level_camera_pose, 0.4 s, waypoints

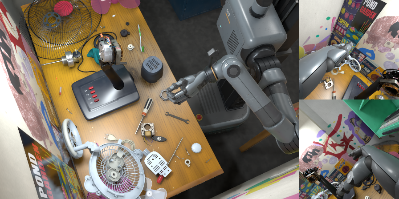R 45 1093 1021, -32 2 -95, -94 -10 31, 96, tips 17 -13 122, 29 106 124, 6 107 125, -13 40 67. L 112 986 473, -83 44 35, 34 -11 94, 0, tips 67 -95 79, 27 -82 105, 6 -86 111, -16 -82 108. Base. Camera 1384, 3 93 38, 100 -4 0
R511773505468502405406490531096t500500500i500500500m500500500r500500500 L528746368417544535534489594000t500500500i500500500m500500500r500500500 B500500500

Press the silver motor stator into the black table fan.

R508773500466509406408478531092t500506502i500495501m500495500r500500501 L521744369419538545544488589000m500501500r500503499
